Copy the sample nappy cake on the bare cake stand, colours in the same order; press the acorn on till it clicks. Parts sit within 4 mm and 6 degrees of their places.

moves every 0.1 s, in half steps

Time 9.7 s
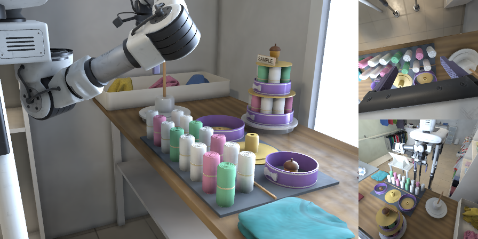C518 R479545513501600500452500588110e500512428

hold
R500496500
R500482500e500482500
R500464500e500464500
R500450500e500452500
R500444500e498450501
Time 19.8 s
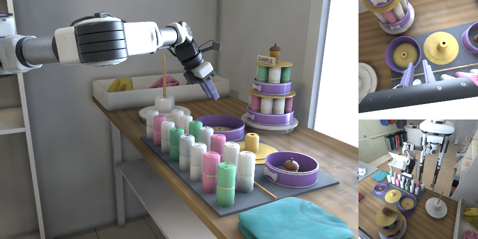C518 R534569519549584523543499410024e466516422

R580582529500500497500
R576584527
R569580524
R550568518
R530552511
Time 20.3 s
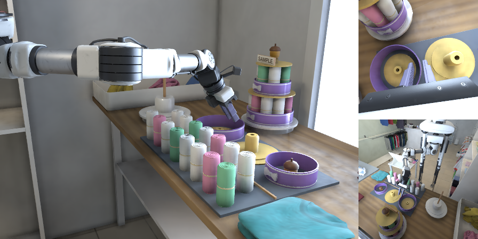C518 R550588525550584523543499410024e472529435

R513528505
hold
R498500501502500499500
hold
R500500500
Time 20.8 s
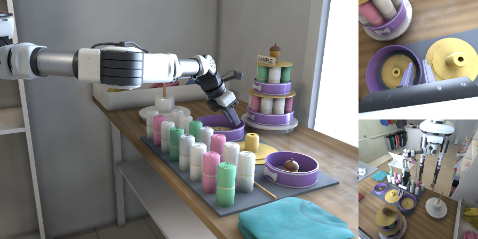C518 R551590525550583523543499410024e472531436

R502502499
R502512499
R502526499500500497500
R500536500
R498540501
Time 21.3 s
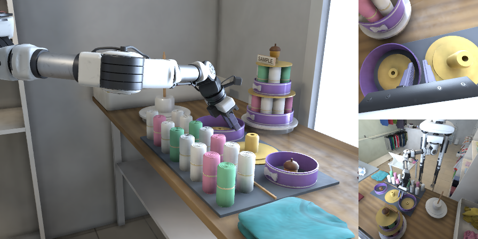C518 R551596525551582523543499410024e472534436

R500538500
R500532500
R500518500
hold
hold
R500500500500500500476
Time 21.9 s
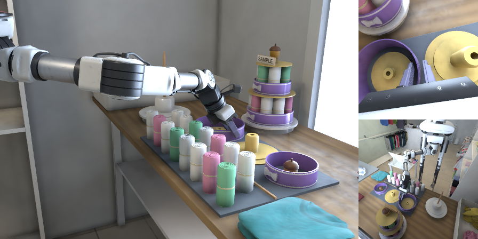C518 R551601525552582523543499410024e472537437

hold
hold
hold
hold
hold
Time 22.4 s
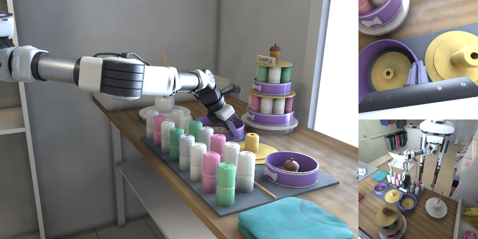C518 R551601525551582524543499410003e472537437

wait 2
R500480500
R500458500
R500424500
R502400499
R502386499
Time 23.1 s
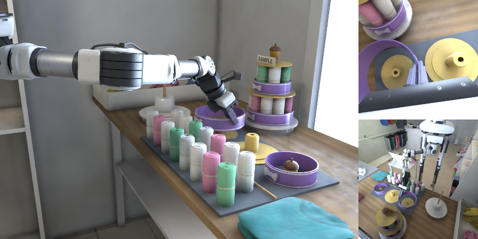C518 R551588525552582524543499410003e472530435

R500384500
R495384506
R488384514
R477388526
R465396537500502500500
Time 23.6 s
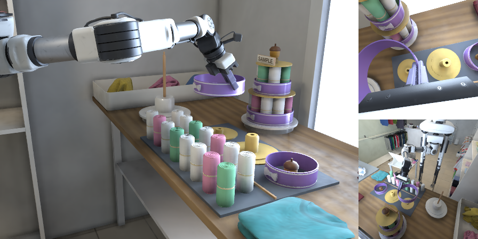C518 R549558528551582524543499410003e471515436

R454408550
R444418560
R436430565
R431440572
R426452575
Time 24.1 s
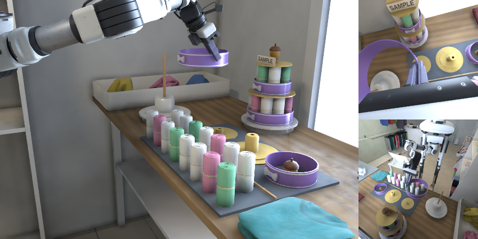C518 R534538543552582523542499409003e470503445

R424458579
R420466581e501482560
R420472581e506498567
R420488581e504502568
R422506580
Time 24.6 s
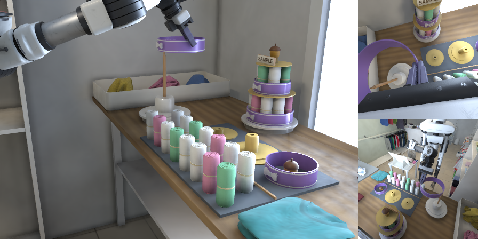C518 R514530563551583523542499409003e471499461

R429538573
R438566561
R459594542
R475608523
R489616508
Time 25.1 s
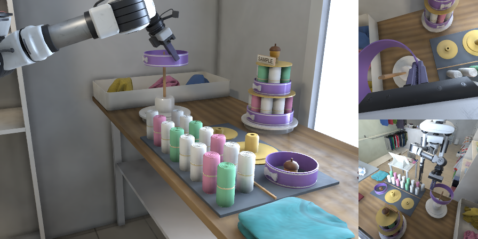C518 R501548577552582523542499409003e472504472

R494616502
R497618500
R497618500
R500614500
R500608500501498502500
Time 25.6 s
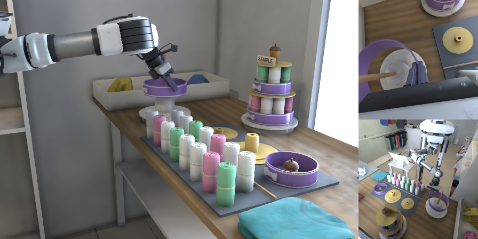C518 R500578577552582523542499409003e475519474

R499586498
R499560498
R497530500
hold
R500500500
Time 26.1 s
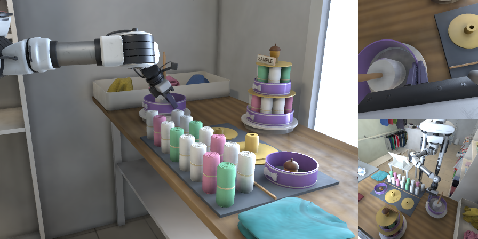C518 R500592577551583524543500410003e476526474

hold
R500500500
R498508501
R498514501
R498518501
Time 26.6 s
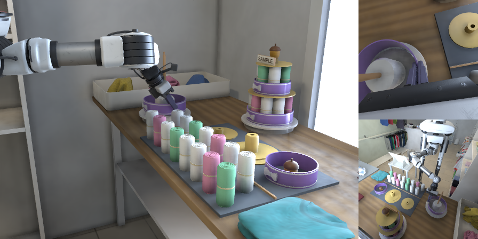C518 R500593577551583524543500410003e476527474

R500518500502500499515
R500512500
hold
hold
hold
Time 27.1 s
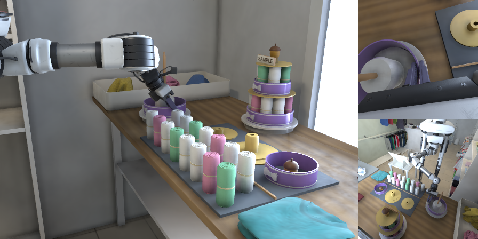C518 R500596577551582524543500410015e476529475

hold
hold
hold
R500484500
R500462500
R500436493499502498500
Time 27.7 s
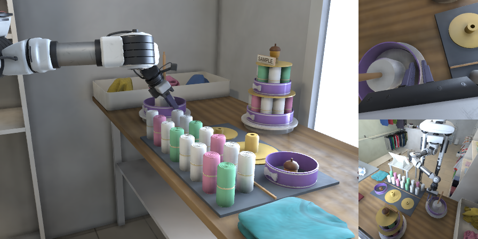C518 R500591577551582524543500410018e476527474

R498420480499504498500
R493428449500510497500
R489446419502514496533
R485470400503518493500
R482486392503518493500
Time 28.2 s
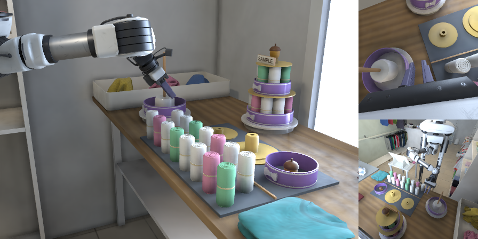C518 R497577560557580520533500406019e476517461

R481496391501518494500
R481498391501518494500e487482420
R481500391501518494500e483480421
R482500392500520493500
R483500394500518493500
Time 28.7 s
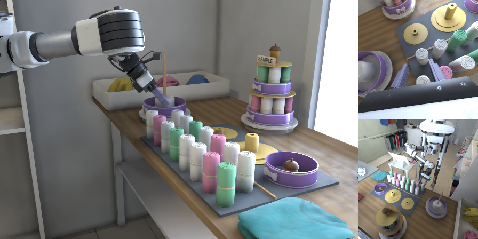C518 R492576532564576511518499402051e472513441

R483500401501516494500
R487500420499514496500
R490500445500510497500
R495502472499506498500
hold
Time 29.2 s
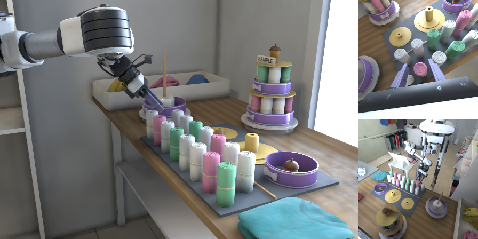C518 R490577517567574506509499400051e467512427

hold
hold
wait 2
R501510502
R503522500
R503532500
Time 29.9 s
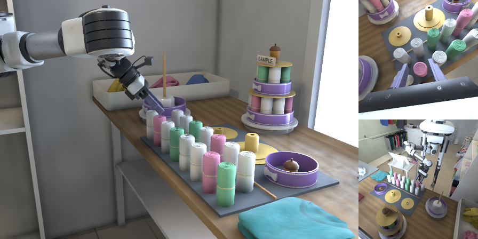C518 R490579517567574505509499400051e468513428

R500536500
R498532501
R498528501
R500516500
hold
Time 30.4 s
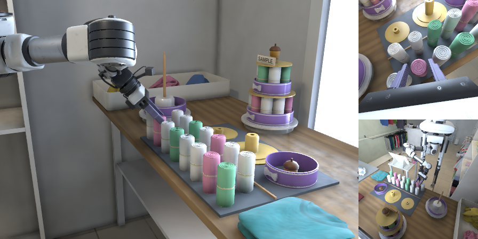C518 R490586517567574505509499400051e469517429

hold
R500500500500500500479
hold
hold
hold
hold
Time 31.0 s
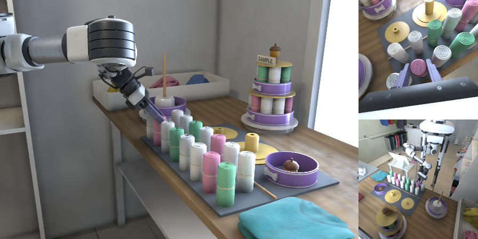C518 R490586517567574505509499400041e469517429

hold
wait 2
R500482500
R500458500
R502428499
R502406499e481442487
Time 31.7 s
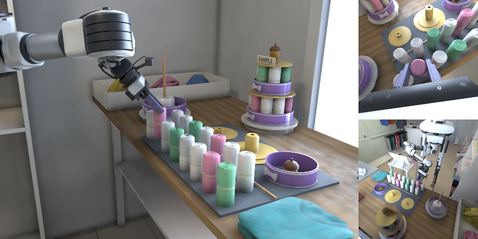C518 R490576517567574505509499400041e468513428

R502392499
R500390507
R495412538500496500500
R487442575500490500500
R482478602500486500500
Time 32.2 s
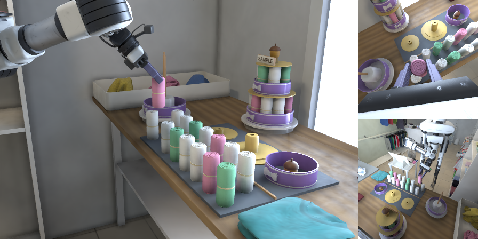C518 R489555525567574508512499401041e466501431

R480500613500484500500
R478512614500484500500
R478514614502484499500
R478516614502484499500
R478516614500482500500
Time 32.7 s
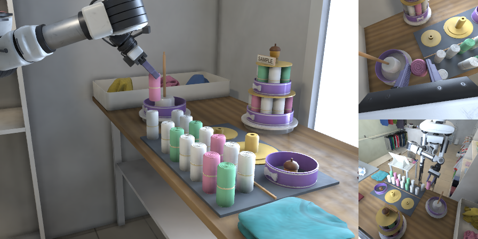C518 R483557553565574516525499403041e472503458

R478516614500482500500
R478514614502484499500
R477514612502484499500
R480514606500484500500
R483510583500488500500
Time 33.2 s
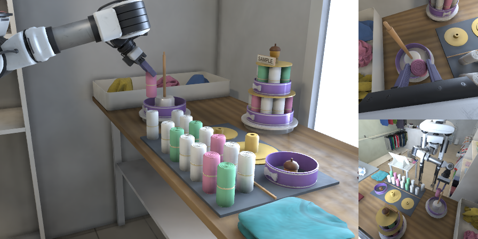C518 R477561584562574526540499408041e471507482

R487506558502492499500
R494504529
R498502511
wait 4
R502500499
hold
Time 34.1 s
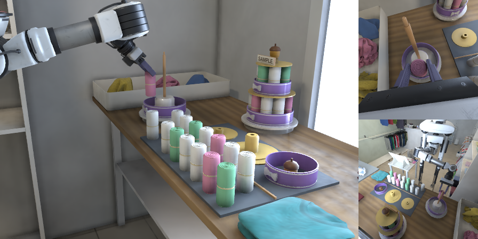C518 R476561590562574528542499409041e470509488

R502500499
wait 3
R498508501
R498516501500498500500
R497524500
R499528498
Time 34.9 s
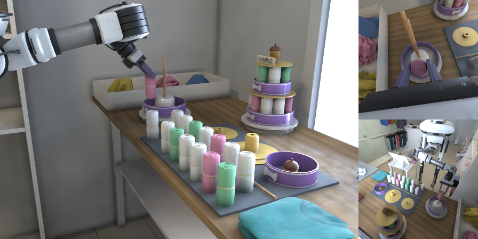C518 R476563590561574528543499410041e470510488

R500542500e502512503
R500552500
R498550501
R498540501
R500530500
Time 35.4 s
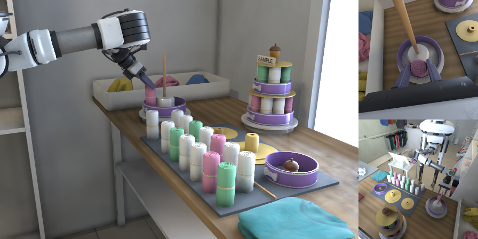C518 R476575590561574528543499410041e471515490

R500522500501500502510
R500512500500500500506
hold
hold
hold
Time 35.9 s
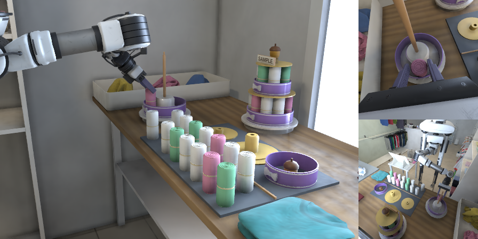C518 R476578590561574528543499410050e471516490

hold
hold
hold
R500482500
R501462494500498500500
R505452472501488502500
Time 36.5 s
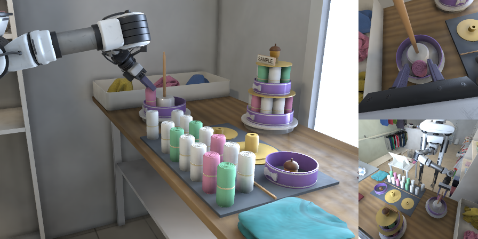C518 R476575590561574529543499410047e471514489

R506456447501476502500
R510476424500466500500
R508494415500462500504
R509510413501460502500
R509514413501460502500
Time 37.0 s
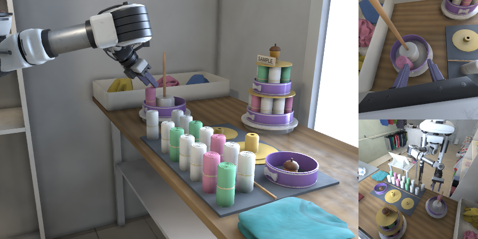C518 R478570572551574545567499425047e474510460

R508516411498460501500
R506516412498460501500e471494366
R506516412500460500500e460490371
R508516411501460502500
R508516411500460503500
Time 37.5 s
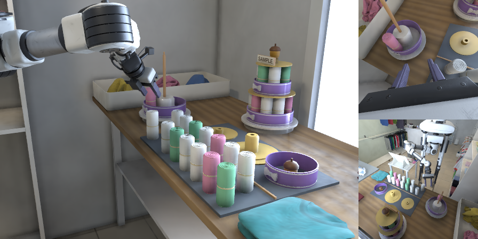C518 R480574549532574559588499453051e466509426

R508514418498464501500
R505510435500470500500
R505508455502480499500
R504504475500488500500
R501502492
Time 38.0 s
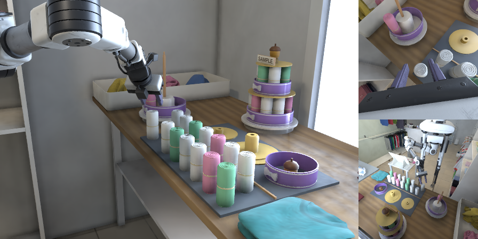C518 R481577534518574565597499474051e456504411

hold
hold
hold
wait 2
R500502500
hold
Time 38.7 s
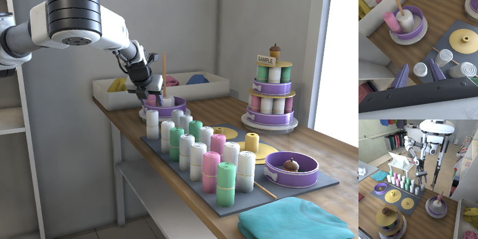C518 R482577534518575564597499475051e456504412

hold
hold
R498510501
R498522501
R498532501e508516504
R500536500e509518506
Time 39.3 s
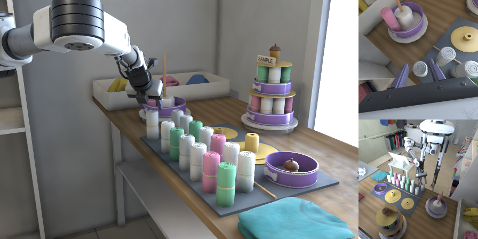C518 R481581534518575564597499475051e457506412

R500534500
R500528500
R500516500
hold
hold
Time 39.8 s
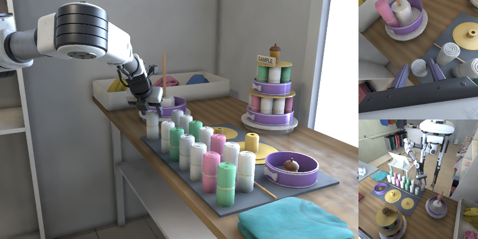C518 R481586534518575564597499475051e459510413

R500500500499500498479
hold
R500500500500500500500
hold
hold
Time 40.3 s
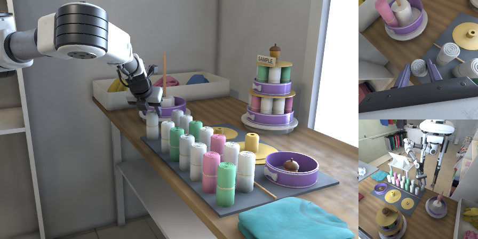C518 R481586534518575564597498475041e459510413

hold
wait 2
R500484507500498500500
R501464519500492500500
R500444542500482500500
R501432563500472500500
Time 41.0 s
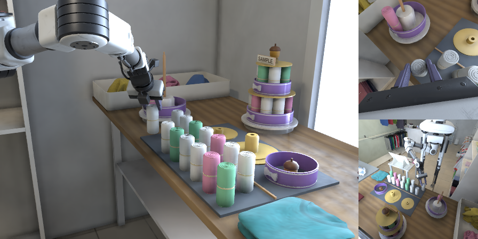C518 R481582537516575565598498478040e459505416

R502428582500466500500
R500430589500462500500
R498434590501460502500
R498436590501460502500
R500440589503460500500
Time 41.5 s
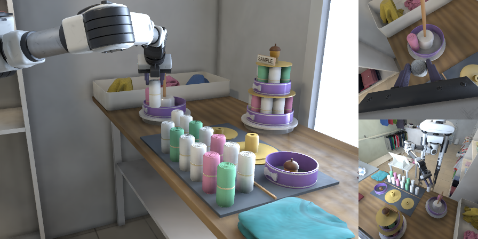C518 R481564558494575566600499510040e469511432

R500442589502462499500
R500450586500462500500
R499458582500464500500
R499480564500472500500
R500498542500484500500
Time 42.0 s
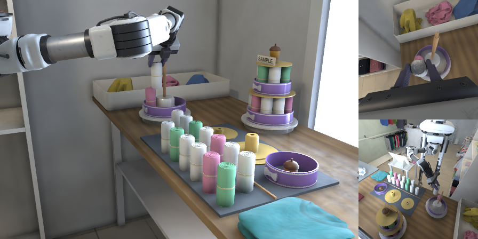C518 R481551581471575560590500544040e475517458

R501504519502492499500
R500502507
hold
hold
R500510500
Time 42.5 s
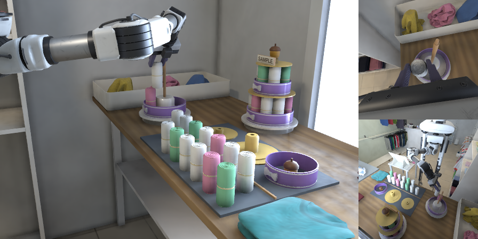C518 R481551583469574559588499547040e476518461

R500520500
R500530500
R500534500
R500548500
R500560500
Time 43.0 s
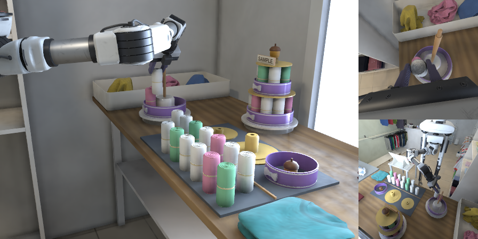C518 R481558583469574559588499547040e476522461

R500568500
R500568500
R500562500
R500550500
R500536500
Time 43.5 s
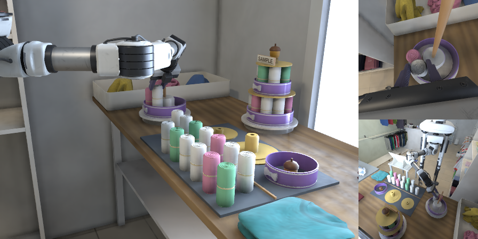C518 R481574583469574559588499547040e476531461

R500526500500500500510
R500514500500500500507
hold
hold
hold
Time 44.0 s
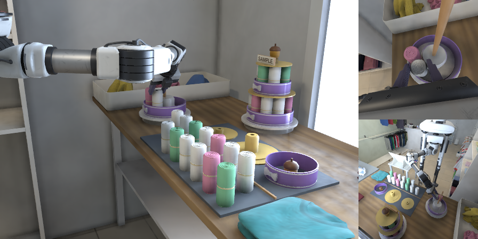C518 R481579583469574559588499547048e476533461

hold
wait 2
R500484497500502500500
R504470492500506500500
R512468479500518500500
R519480464500528500504
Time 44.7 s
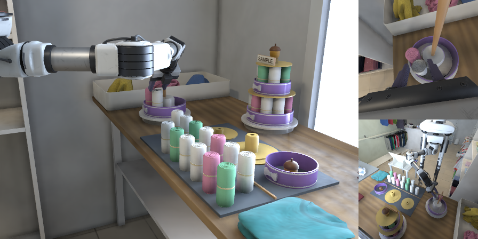C518 R482574582473574561591499542047e476529458

R523492457500536500500
R523498454500538500500
R522502452500538500500
R524504451500538500500
R526504450500538500500
